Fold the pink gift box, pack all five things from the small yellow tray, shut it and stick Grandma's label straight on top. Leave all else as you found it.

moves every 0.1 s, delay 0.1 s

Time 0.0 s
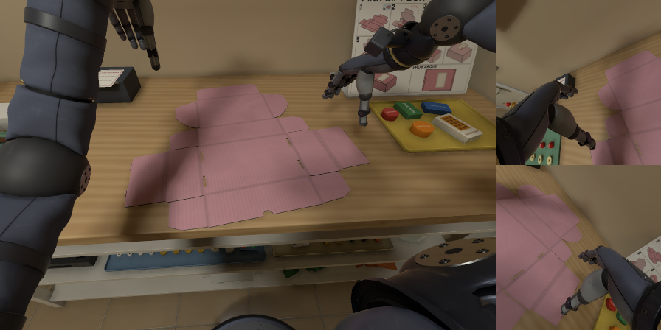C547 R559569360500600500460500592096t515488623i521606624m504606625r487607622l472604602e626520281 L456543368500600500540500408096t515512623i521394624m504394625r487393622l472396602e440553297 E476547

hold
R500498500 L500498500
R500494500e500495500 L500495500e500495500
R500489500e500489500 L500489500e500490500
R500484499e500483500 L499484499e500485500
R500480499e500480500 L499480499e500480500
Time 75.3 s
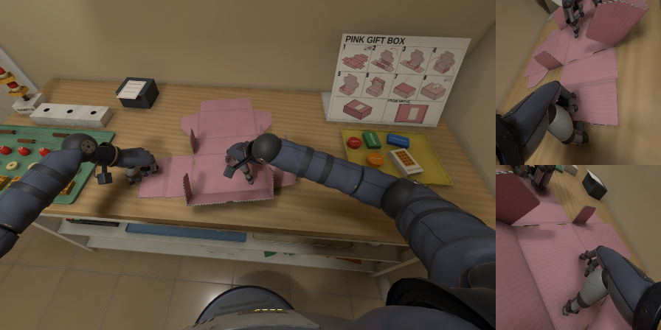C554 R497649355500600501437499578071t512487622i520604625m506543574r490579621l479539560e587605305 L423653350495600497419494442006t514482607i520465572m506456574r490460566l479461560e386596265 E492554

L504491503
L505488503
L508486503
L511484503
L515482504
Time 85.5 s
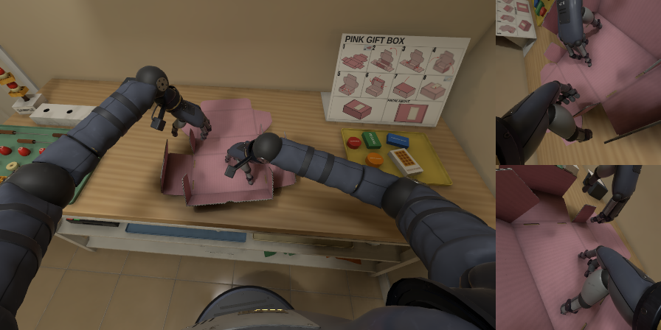C554 R497649355501600501436500577072t516488622i523606624m506543574r485583621l479539560e586605305 L456632378467593517406470485071t515496625i521409625m504410625r488409621l472408608e414585300 E492554

L499516503
L499511503l500501501
L499506503l500499500
hold
hold
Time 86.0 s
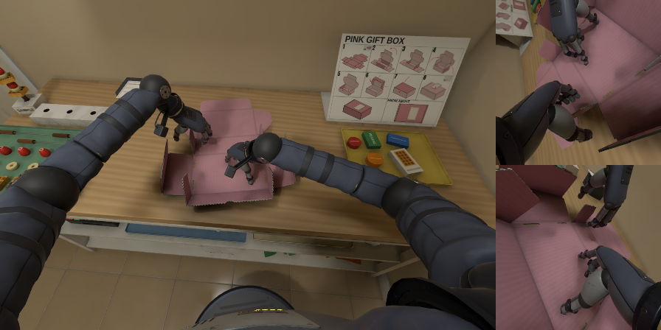C554 R497649355501600501436500577072t516488622i523606624m506543574r485583621l479539560e586605305 L456637378467593517406470485072t515497625i521410626m504410625r488409621l473409609e415587300 E492554

Lt500498500i500504500
Lt503482500i501513500
Lt502478501i503506502
Lt503474498i503513499
Lt503473495i502513499
Lt504474493i501513499
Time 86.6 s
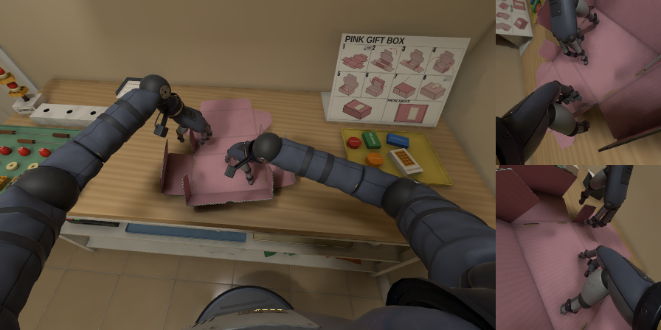C554 R497649355501600501436500577072t516488622i523606624m506543574r485583621l479539560e586605305 L456637378467593517406470485046t517476625i523420627m504410625r488409621l473408608e414587300 E492554

Lt504476492i499512498
Lt503479491i499512497
Lt502484493i498512497
Lt503479488i498512497
Lt502479487i498512496
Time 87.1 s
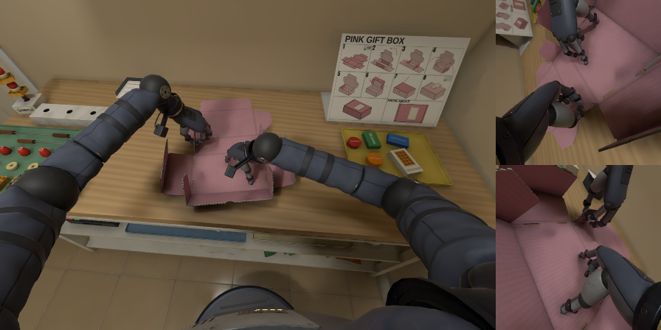C554 R497649355501600501436500577072t516488622i523606624m506543574r485583621l479539560e586605305 L456637378467593517406470485011t521447618i524433625m504410625r488409621l473408608e414587300 E492554

Lt501479487
Lt500479486
L499502503t500479486
L499501501t500479485e496497500
L499500499
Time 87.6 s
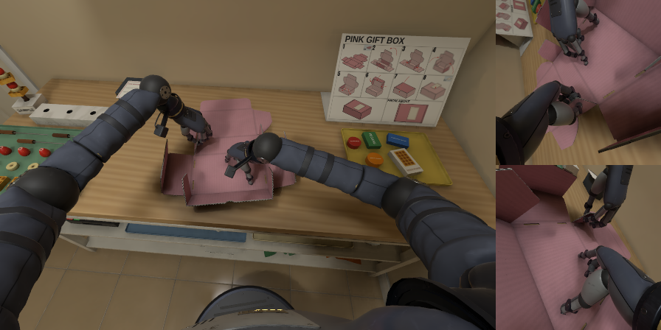C554 R497649355501600501436500577072t516488622i523606624m506543574r485583621l479539560e586605305 L456637378468593517406470485006t520440616i524428626m504410625r488409621l473408608e414587300 E492554

L500499497
L500499494
L500499491
L501499489499501500500
L502501487
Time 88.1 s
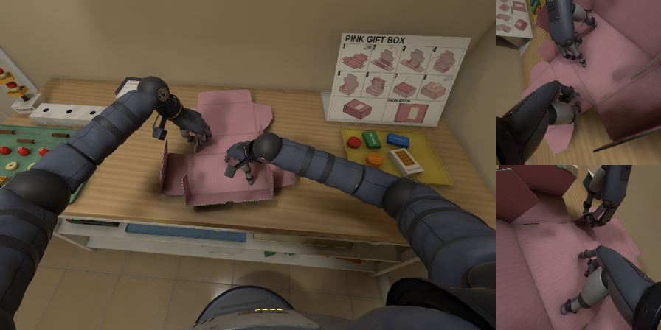C554 R497649355501600501436500577072t516487622i523606624m506543574r485583621l479539560e587604305 L456636374467593518406470484005t519438615i523426626m504410625r488409621l473408608e411587297 E492554

L502502487
L503502486
L504504485
L504507485
L503509485
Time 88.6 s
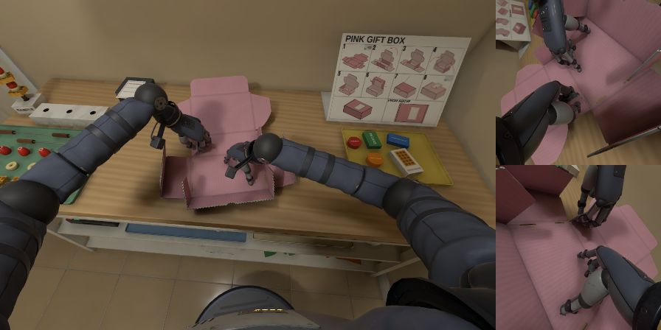C554 R497649354500600501436499577073t516486622i526605625m506543574r485584621l479539560e587605305 L457637368467593518406470484004t518437615i522426626m504410625r488409621l473408608e406589293 E492554

L502511486
L503514486
L503515487t501500496
L502517488t501504498
L501517491497502498500t500505499
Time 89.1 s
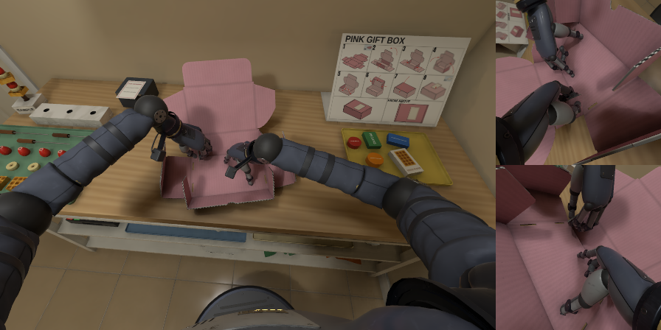C554 R497649354500600501436499577073t516486622i526605625m506543574r485584621l479539560e587605305 L457640362468593519406471484005t519438614i521425626m504410625r488409621l473408608e403592290 E492554

L500517494498502495500t501496496
R503525497496502498500 L499516496499502493500t503484490
L498516497499502494500t503480489
L499514499499502495500
L500513500498502496500
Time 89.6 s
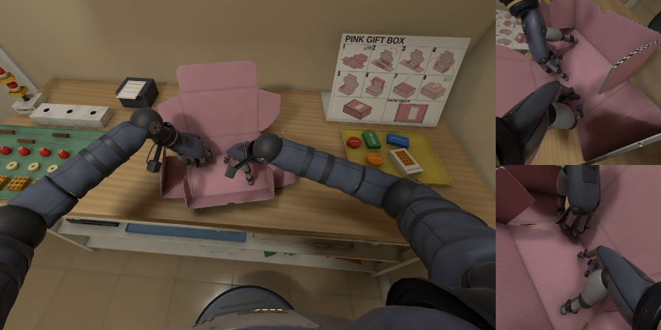C553 R497649355500600501436499577072t516487622i526605624m506543574r484585621l479539560e587605305 L458645359477595520403479486010t521446616i522432625m504410625r488409621l473408608e401595285 E492554

L500512500t500484492
L500512500498501499500t499483491
L500512500t498482489
L500512500t498479485
Lt498478484
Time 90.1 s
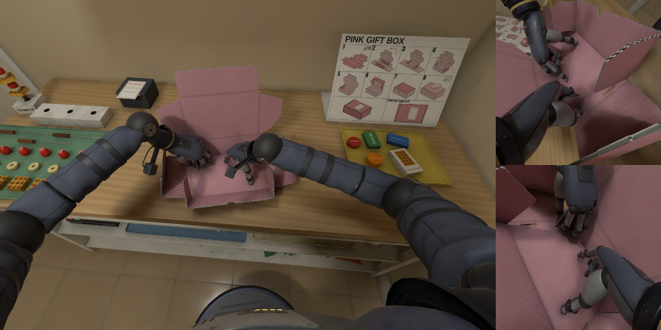C553 R497649355500600501436500577072t516487622i526606624m506543574r484585621l479539560e587605306 L458646359482596521402485487008t521443617i522431625m504410625r488409621l473408608e400597284 E492554

hold
R503522498
R503508498
R503491498
R506470500497503502500t494498500i493497501r504491500e509488505
